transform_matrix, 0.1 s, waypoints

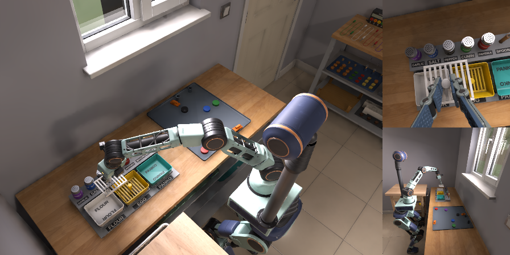R 517 484 214, 34 2 -94, 6 -100 0, 18. Base. Camera -187 792 1364, 42 -50 -76, -74 -67 4
matrix: 0.939 0.062 0.338 0.517 0.059 -0.998 0.020 0.484 0.339 0.001 -0.941 0.214; gripper: 0.018
base: 0.000 0.000 0.000

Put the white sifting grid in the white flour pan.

matrix: 0.936 0.068 0.345 0.505 0.063 -0.998 0.025 0.542 0.346 -0.002 -0.938 0.170; gripper: 0.000
